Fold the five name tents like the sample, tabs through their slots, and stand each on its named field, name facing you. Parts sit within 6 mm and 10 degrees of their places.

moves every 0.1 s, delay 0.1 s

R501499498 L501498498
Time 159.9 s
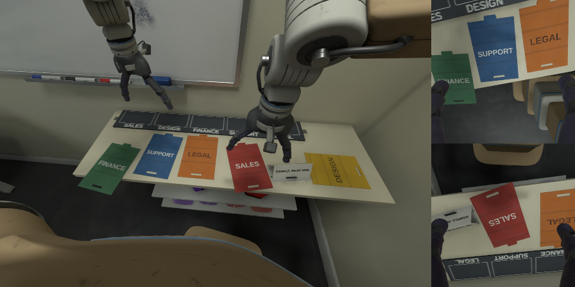C553 R526584308500600500403500525126t500426646i500574647e570499279 L445578351500600500597500475126t500575646i500426647e411496309 E515553

B500504502
B500514506
B499527511
B498538516
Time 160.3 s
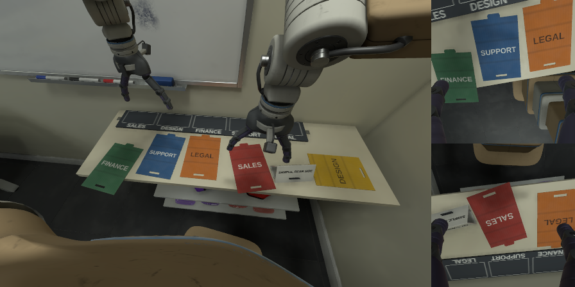C553 R526585308499600500403500525126t500426646i500574647e570499278 L444577351499600500597501475126t500575646i500426647e411496310 E515553

B498547521
B497555524
B497557524
B497557524
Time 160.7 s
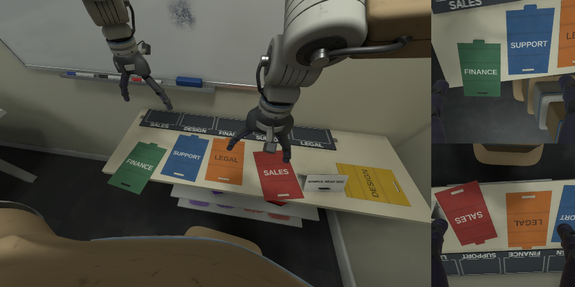C553 R526585308500600500403500525126t500426646i500574647e573499277 L445577351500600500597500475126t500575646i500426647e415496309 E515553

B498552523
B498545520
B498535515
B499522509
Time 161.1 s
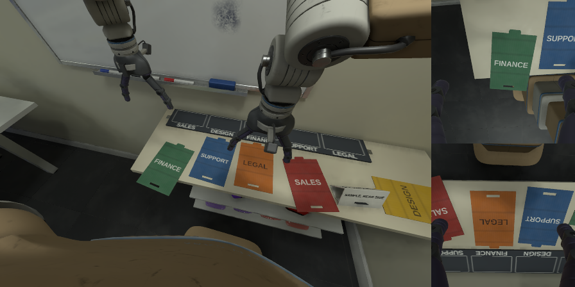C553 R527585308500600500403500525126t500426646i500574647e574499277 L446578351500600500597500475126t500575646i500426647e415496309 E515553

hold
R502499499
hold
hold
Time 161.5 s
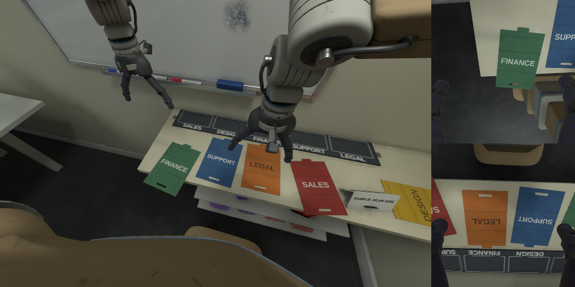C553 R527585308500600500403500525126t500426646i500574647e571499279 L446577351500600500597500475126t500575646i500426647e412496309 E515553

L496500499
hold
hold
hold
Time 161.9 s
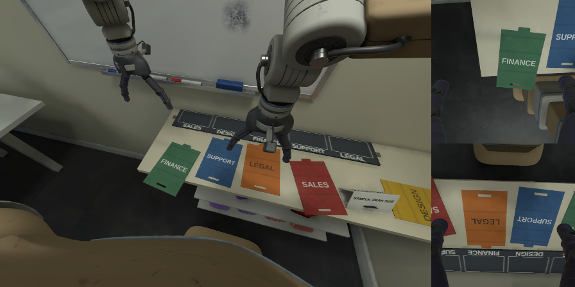C553 R526585308500600500403500525126t500426646i500574647e570499279 L445578351500600500597500475126t500575646i500426647e411496309 E515553

hold
hold
hold
R501503498e501511503 L500503498e502508503
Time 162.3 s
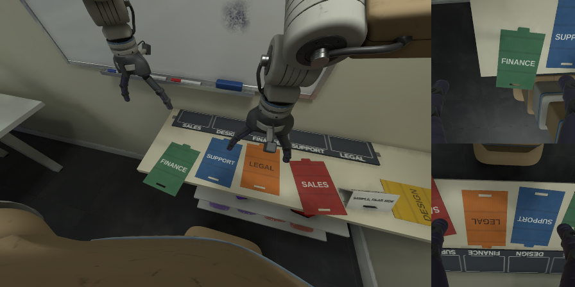C553 R526585308500600500403500525126t500426646i500574647e570499279 L445578351500600500597500475126t500575646i500426647e411496309 E515553

R501510498e502522506 L501510498e501517505
R501517499e502530507 L501517499e500525506
R501522499e501534508 L501522499e499529506
R501526498e501535507 L500525498e499531506
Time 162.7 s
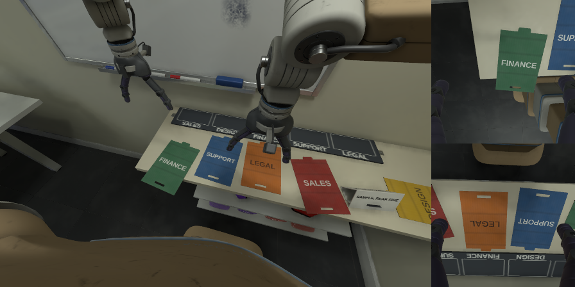C553 R526585308500600500403500525126t500426646i500574647e571502280 L445578351500600500597500475126t500575646i500426647e410497310 E515553

R501524498e501532506 L500523498e500529505
R501521498e500529505 L501520498e501527505
R501517499e500524503 L501517498e502523504
R501517499e499521502 L501517498e502521503
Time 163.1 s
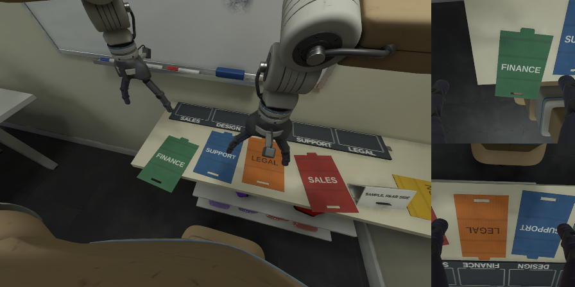C553 R526587307500600500403500525126t500426646i500574647e572506282 L445580350500600500597500475126t500575646i500426647e409501311 E515553

R500517498e499520502 L501517498e502520503
R500517498e499520502 L500517498e502520503
R501517498e500519501 L500516499e502519502
R501519498e500521502 L501518498e502521502
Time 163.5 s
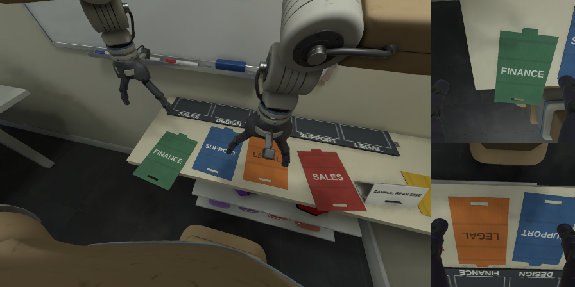C553 R525586306500600500403500525126t500426646i500574647e572507282 L444579349500600500597500475126t500575646i500426647e408501310 E515553

R501518499e500520502 L501518498e502521502
R501514499e499517501 L501514499e502518501
R501507498e499511500 L500506498e503512501
hold
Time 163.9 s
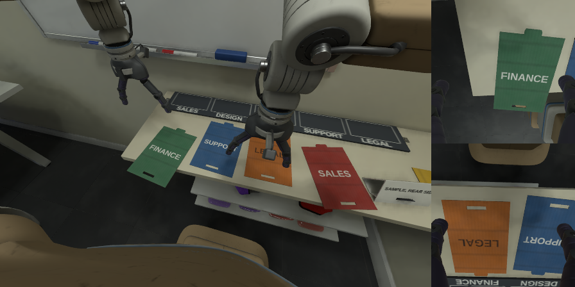C553 R525585305500600500403500525126t500426646i500574647e572506281 L444578348500600500597500475126t500575646i500426647e407500309 E515553

L501498498
hold
hold
hold
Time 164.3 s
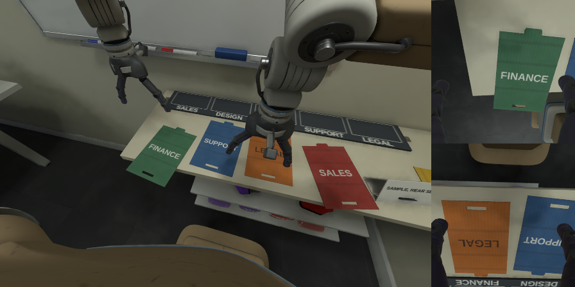C553 R525584305500600500403500525126t500426646i500574647e572506281 L444577347500600500597500475126t500575646i500426647e407501309 E515553

E492498
E472494
E449490
E441488
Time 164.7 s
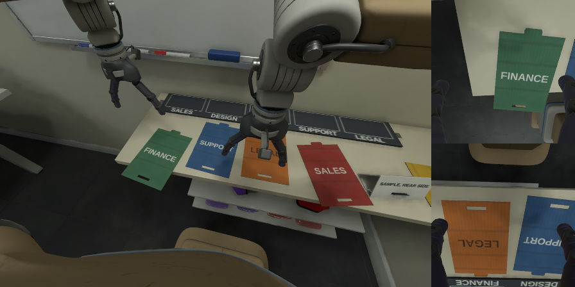C552 R521584306500600500402500519126t500426646i500574647e568507285 L437577344500600500598500481126t500575646i500426647e403501303 E511552

E453490
hold
hold
hold
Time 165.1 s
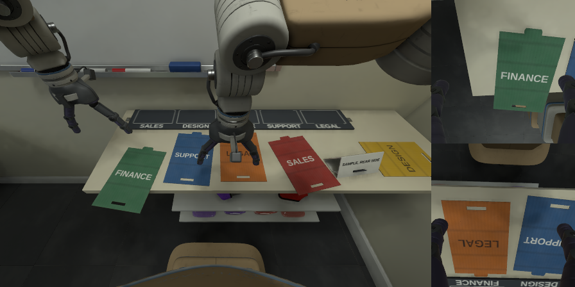C550 R506585308500600500400500500126t500426646i500574647e557507297 L417578329500600500600500500126t500575646i500426647e391502283 E500550

hold
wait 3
Rt500497498i500504498
Rt500488493i500512494
Rt500479486i500522487
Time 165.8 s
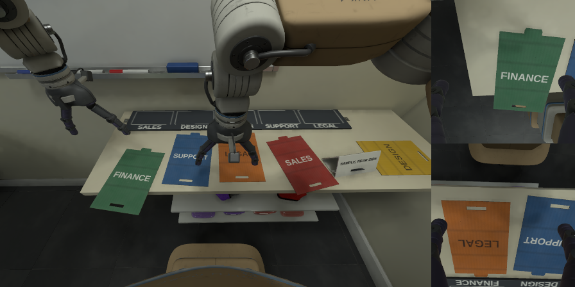C550 R506585308500600500400500500126t500424645i500576646e557507297 L416578329500600500600500500126t500575646i500426647e391502282 E500550

Rt500478483i500524484
Rt500485487i500518487
hold
hold
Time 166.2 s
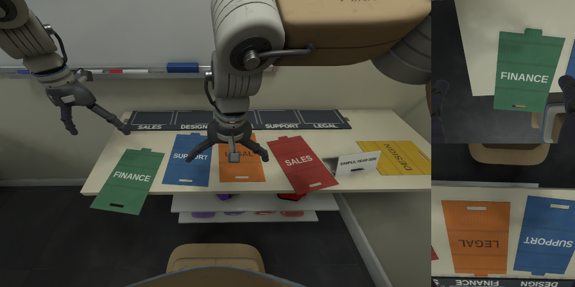C550 R506585308500600500400500500126t500400627i500600630e557507297 L416578329500600500600500500126t500575646i500426647e391502282 E500550

Rt500499499
hold
Lt500488505i500506503
Lt500456511i500519507
Lt500425505i500541510
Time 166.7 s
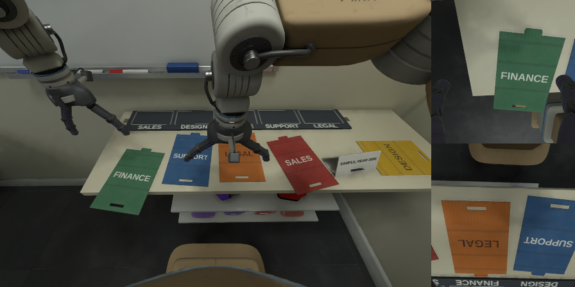C550 R506585308500600500400500500126t500399627i500602629e557507297 L416578329500600500600500500122t500567649i500429648e391502282 E500550

Lt500408484i500553507
Lt500430476i500548502
Li500530499
hold
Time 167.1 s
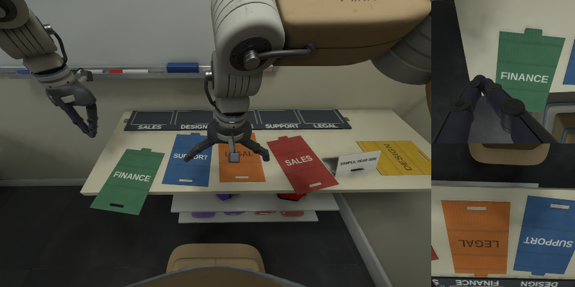C550 R506585308500600500400500500126t500399627i500602629e557507297 L416578329500600500600500500000t500479644i500470658e391502282 E500550

Lt500486489i500519499
R501499499500499500500t500504504i500496503 L502499499t500487490i500518499
R503501505502483501500t500512511i500487509e503489496 L514500499500497493500t500487489i500521498e498501500
R507503512504464503500t500512510i500487508e510484495 L530501500500494484500t500485487e493503497
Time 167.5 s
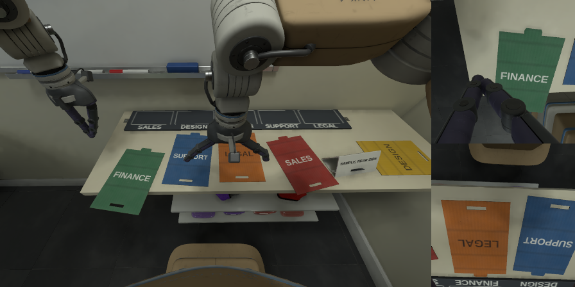C550 R506585309500600500400500495126t500401629i500600630e557507297 L417578329502600500600499501000t500480645i500469658e391502283 E500550

R509503515505455503500t500513510i500489507 L538501500499493479500t500484486i500519498e488510497
R509504516506453502500t500513509i500492505 L539502499499493478500t500485486e485518498
R508505516507453501500t500512508i500486509 L537502499498493478500i500517499
R508505516507453501500t500502501i500492505 L535503500498493477500t500483484i500514499
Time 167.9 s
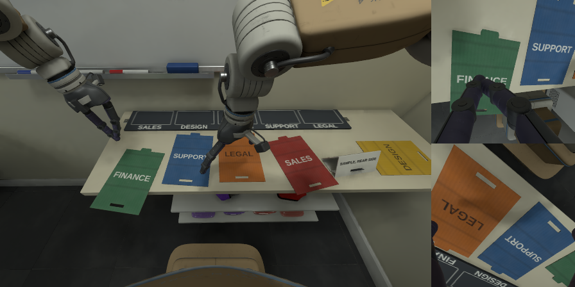C550 R509588316495600506425500434126t500418642i500586639e562502296 L434580329531595500595470511000t500480643i500470658e386505281 E500550

R508504515508455500500t500507502i500486506 L534503500497494477500t500485486i500517499
R508505514509456500500t500502501i500495503 L533503499497494477500t500486486i500517499
R508505514509456499500t500501501 L531503499497494477500t500484484
R508506514510456498500t500500501e508497499 L530504500496495477500t500484484i500515499
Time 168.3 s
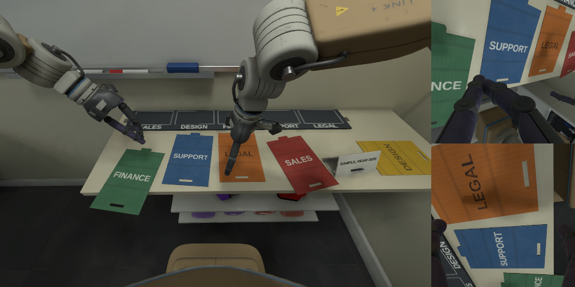C550 R512591323488599512484510402126t500424645i500575646e567502296 L449581330559580500579442521000t500481643i500470658e379517280 E500550

R508506514511456497500 L529505500496495476500t500486485
R508506513512457497500 L528505499496495476500t500485484i500508500
R507506512512458497500 L526505499495496477500t500486485i500513499
R507506512512460496500 L524505500495497478500t500485485i500507500
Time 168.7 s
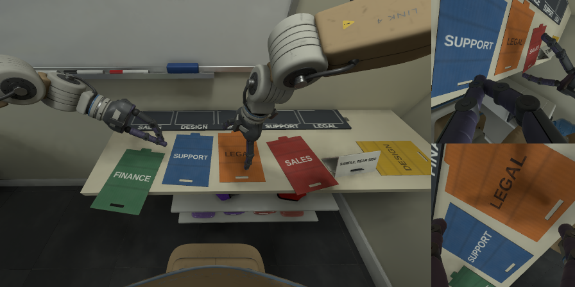C550 R514594330483597519547525415126t500424646i500575646e571501295 L461583330583557500554421530000t500482641i500471658e375531279 E500550

R507507513513460495500 L517503499497497484500t500484485i500513499
R506507512513460495500 Lt500485485i500508500
R506506511514461494500
R507507511515462494500e510511504
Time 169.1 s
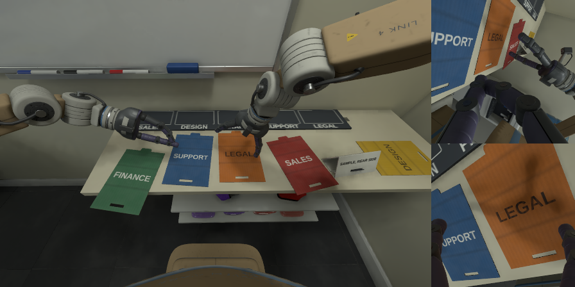C550 R517597336477594524588531463126t500424646i500575646e575502295 L467584330591541501538414535000t500482641i500472658e375540279 E500550

R506507510514464494500e515517506 Lt500486487i500513499
R507508511515463493500e515516505 L501499500t500487488
R506508510516465492500e512517505 Lt500487489
R505508509516466492500e515520505 Li500513499
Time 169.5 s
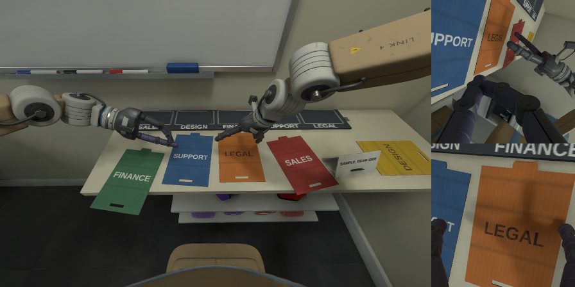C550 R519601341471591530595523521126t500424646i500575646e580506297 L467584330591541501538414535000t500481639i500470658e375540278 E500550

R506508509516467492500e514516503 Lt500486488
R506508509516468492500e513518503 Lt500488489
R504505506511478494500e511515502 Lt500486488
R502501502505491498500 Li500513499
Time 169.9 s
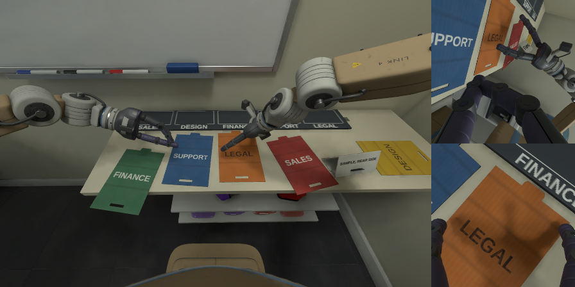C550 R521605345467587536576502565126t500424646i500575646e586513298 L467584330591541501538414535000t500480639i500470658e375541278 E500550

Lt500489491
Lt500488490
R501499498500500500500 Lt500487490i500509499
Li500513498
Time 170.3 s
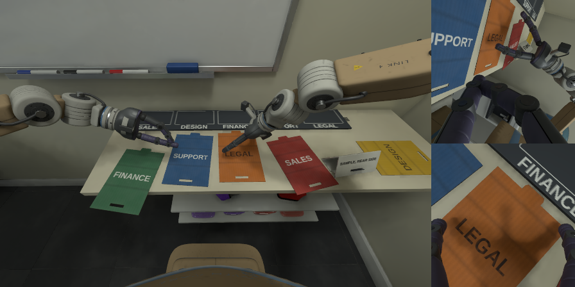C550 R521605346466587537573500568126t500424646i500575646e587515298 L467584330591541501538414535000t500480640i500470658e375541278 E500550

L501498498t500488490i500511498
L502497498t500491492i500514498
Lt500491491i500514499
Lt500490490i500516498
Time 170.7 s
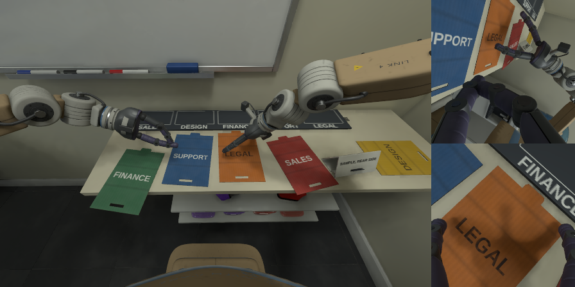C550 R521605346466587537573500568126t500424646i500575646e587515298 L467584330591541501538414535000t500477638i500469657e375540278 E500550

Lt500490491i500513499
Lt500490491i500515499
R500503500 Lt500488488i500516499
R499512500 Lt500491491i500514500
R498518500 Lt500490490
R499517500 Li500514499
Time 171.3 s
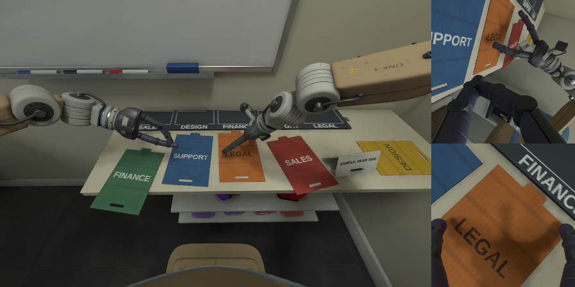C550 R520608346466587536573500568126t500424646i500575646e587517299 L467584330591541501538414535000t500477638i500468658e375540278 E500550

R500512500 Lt500491492i500515498
R501509499 Lt500489491i500511499
R502508492 Lt500490492i500514498
R502508475t500501500i500499500 Lt500489492i500513498
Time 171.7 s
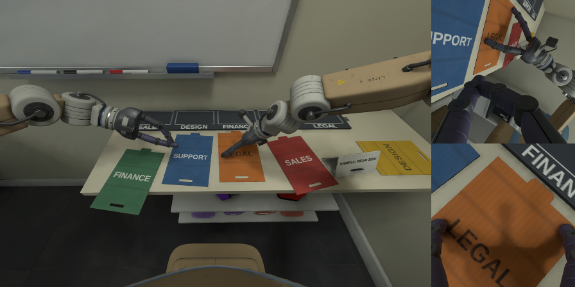C550 R520613347465586537573500568126t500424646i500576646e586521300 L467584330591541501538414535000t500478638i500469657e375540279 E500550

R503508458 L501499499t500491493
R505507452i500496501 Lt500490491i500515498
R505507451t500503501i500494503e501497499 Lt500492492i500517498
R504506452t500504501i500492503 Lt500490491i500514499
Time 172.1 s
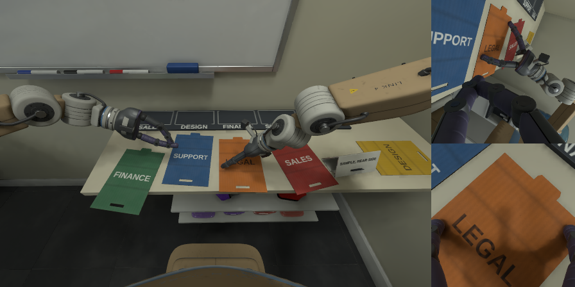C550 R520613333465586537573501568126t500422644i500580644e590520299 L467584330591541501538414535000t500476638i500469657e375541279 E500550

R504506459t500506503i500493503 Lt500492493i500517498
R503506475t500510504i500486505 Lt500492492i500514500
Rt500515505i500478507 Lt500491491i500517499
Rt500522506i500468508 Lt500490490i500514500
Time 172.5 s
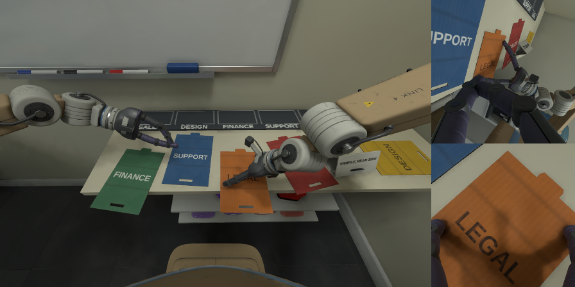C550 R521613319464586537574501568126t500423645i500580643e590518299 L467584330591541501538414535000t500477638i500469657e375541279 E500550

Rt500523506i500466508 Lt500492492i500514499
R503504498499500499500t500520506i500469508 L510500501t500491492
R502497500498501503500t500510503i500483505 L532502506500501500500i500514498
R506491500496503509500t500502499i500491500 L550503510t500489491i500514498
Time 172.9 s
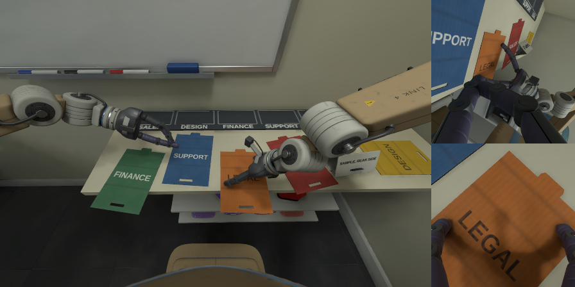C550 R521612318465586537574501568123t500431648i500571647e590517299 L469584331591541501538414535000t500478638i500469658e376541280 E500550

R519487496493507518500t500501496i500492498 L557504511t500489492
R532484493491510524500t500503497i500494498e586532456 L558505510500500500500t500490492i500515498
R538483491490510526500t500507499i500491499 L558505509501500500500i500516498
R540484491490510527500t500509500i500489500 L557510510501500500500t500492492i500514499
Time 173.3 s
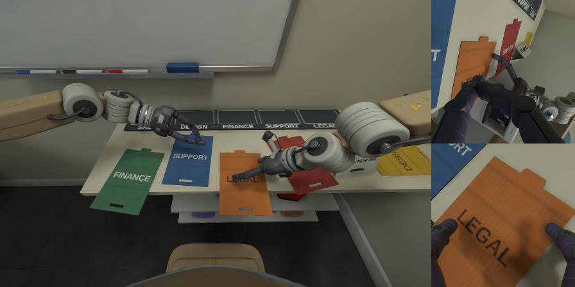C550 R528608317450580534577523559103t500438646i500558647e612524288 L491587335591541499538414535000t500476638i500469657e390544291 E500550

R538485492491510527500t500509500i500488500 L551520510500500500500t500493493i500518498
R537484492491511527500t500508500i500489500 L544527508i500514499
R536484491491511526500t500506500i500495500 L531530505501500500500t500491491i500517498
R533486488491510526500t500506500i500496500 L518528503t500490491i500514500
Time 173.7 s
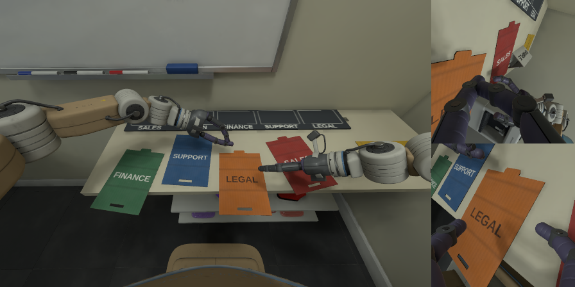C550 R544601314427560534569560541080t500449646i500545647e635535259 L513595340591541498539414534000t500477638i500469657e411550299 E500550

R525489481491510527500t500507500 L507523501t500492492i500517499
R512495470491510526500t500503500i500488499 L500517499i500514499
R497502455491510525500t500498500i500499500 L498512499t500490491
R484506444491510525500t500501500i500498500e501510487 L499508499
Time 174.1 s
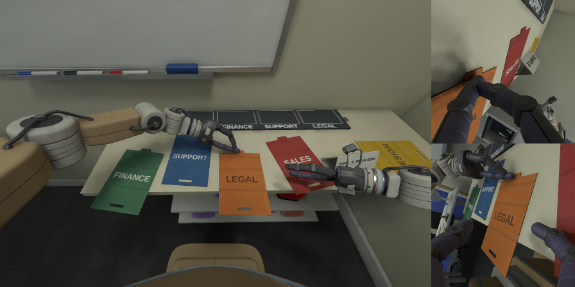C550 R554597306415534540545586522067t500456646i500540647e641540239 L518606341591541498539414533000t500477638i500469657e419556300 E500550

R479507440491510525500t500503499i500504500e498518502 L499506499t500491492i500513499
R477512442492509524500t500504500i500503500e494536511 Li500514499
R474521450493508520500t500502500e487555515 Lt500489490i500515499
R468536455494508519500e476577514 Lt500489490i500514499
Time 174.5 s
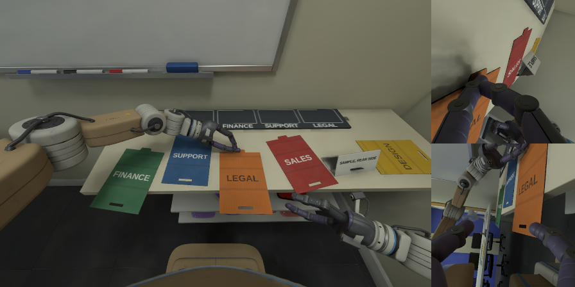C550 R548599284413512548517598507066t500458646i500540647e641545237 L518606342592540498538414533000t500479639i500473657e419557300 E500550

R467550472496506512500 Li500511500
R469555491 Lt500487488i500510500
R471555502 Lt500487488
R472551508 Lt500485487i500507500
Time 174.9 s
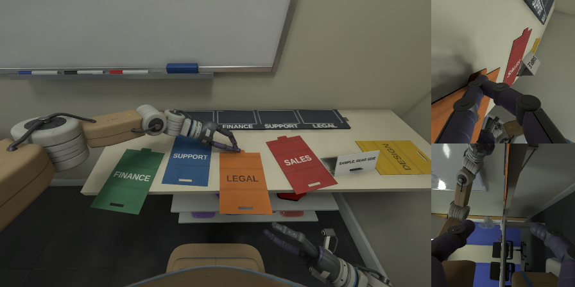C550 R535619273416499554500600501066t500458646i500541647e628576242 L518606342592540498538414533000t500481640i500473658e419557300 E500550

R472541521499501499500 Lt500483485i500508499
R475526536 Lt500486488i500510499
R478507550 Lt500485487i500508499
R485494547 Lt500483485i500503500
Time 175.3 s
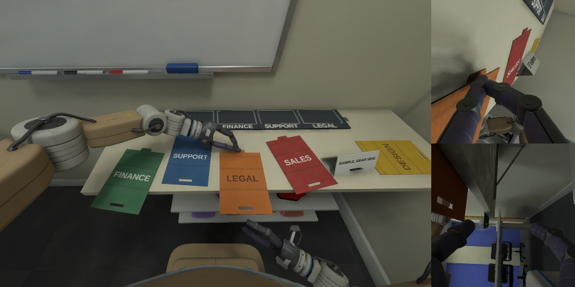C550 R523637283416498554499600501066t500458646i500541647e613591245 L519606342592540498538414533000t500483641i500474658e420557300 E500550

R493493526499500499500 Lt500482485
Re500497509 Lt500484487
Li500506500
R500498500 Li500509499
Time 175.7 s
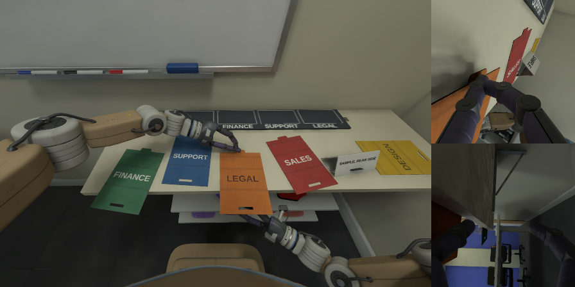C550 R519635295416500554500600500066t500458646i500541647e611591252 L519606342592540498538414533000t500483640i500474658e420557300 E500550

Li500511499
R500493498 Lt500486487i500519497
R501476494499500500500
R501461493496499500500 Lt500484486i500515499
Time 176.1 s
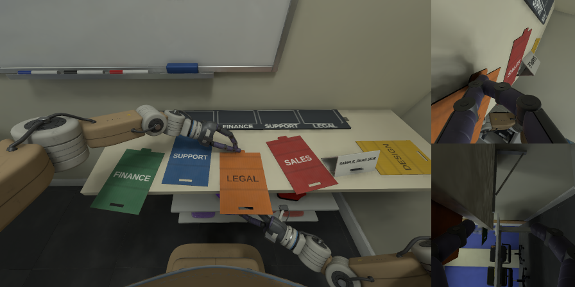C550 R519634295416500555500600500066t500458646i500541647e612590253 L518607342592540498538414533000t500482640i500474658e420557300 E500550

R501453497493499500500 Lt500482484i500510499
R500451503492500500500 Lt500484486i500508500
R500452510491500501500 Lt500485487
R500453516490499501500 Li500511499
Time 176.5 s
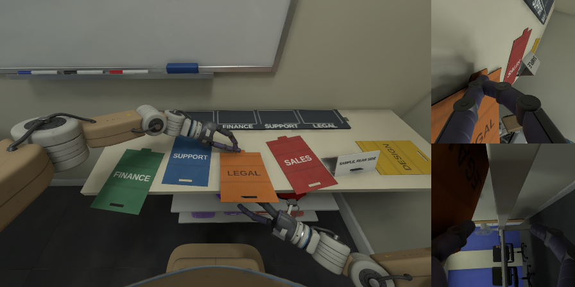C550 R520616294416506554500600490066t500458646i500541647e622579255 L518606342592540498538414533000t500482640i500475658e420557300 E500550

R500457522490499501500 Li500508499
R500459528490499500500 Lt500485487i500506500
R500465532491499500500e506468520 Li500508500
R500470537491500500500 Li500511499
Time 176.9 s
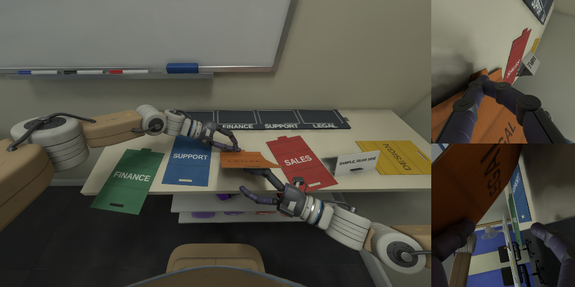C550 R520597304416514552500597475066t500459646i500541647e629565259 L518606342592540498538414533000t500482640i500475658e420557300 E500550

R500475541490500500500 Lt500484486i500507500
R500481544489500500500 Lt500483486i500502500
R500488545489500500500 Lt500482484i500502500
R500493544490500500500 Lt500483485i500502500
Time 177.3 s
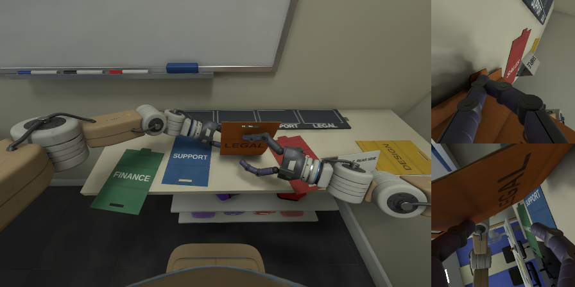C550 R520587321416520550500592461066t500459646i500541647e629554268 L519606342592540498538414533000t500484641i500475658e419557300 E500550

R500498535492500500500 Lt500484486i500504500
R500500522495500500500t500499500
R500500510
R500498494501501499500
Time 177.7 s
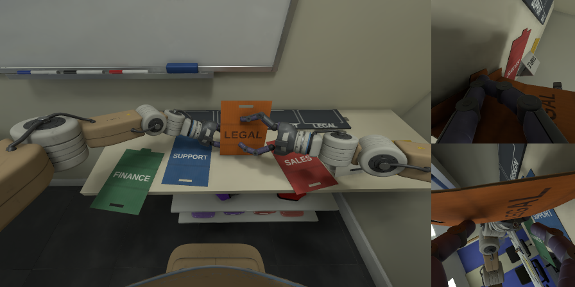C550 R520586336415526547499587451066t500459646i500541647e625550275 L519606342592540498538414533000t500483640i500475658e419557299 E500550

R499498472505501499500e508502489
R499499457509500500500e511507482
R499504453510500500500e510514479 Lt500484486i500506500
R498511453511500500500e508520479 Li500509499
